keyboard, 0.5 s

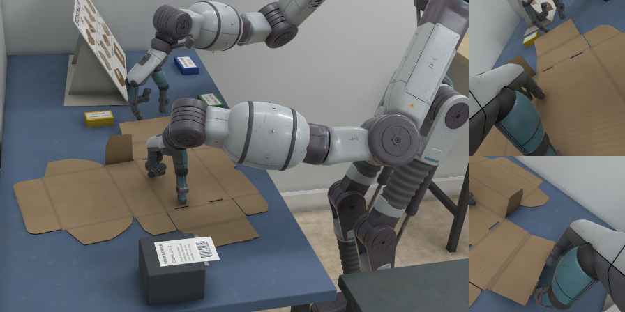R -186 820 1712, 17 98 -6, -86 12 -49, 30, tips 21 23 154, 21 92 155, 8 54 93. L -116 858 1393, -2 100 2, 61 3 -79, 84, tips 20 16 150, 22 -121 155, 8 -54 93. Base. Camera 877, 3 49 87, 100 -6 0

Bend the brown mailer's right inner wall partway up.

R> d14 r28 s30 k17 q1 l6 L> d1 s2 x15 thumb 1 1 0 index 0 -1 0
